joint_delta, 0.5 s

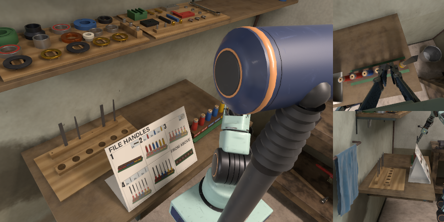R joints 42 50 -33 73 56 65 -96, 447 -514 212, 43 5 -90, 12 -99 0, 12. Torso joints 419. Base. Camera -155 450 942, 57 -50 -65, -59 -80 9

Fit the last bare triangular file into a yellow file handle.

R502504504504504493494524 B500500500
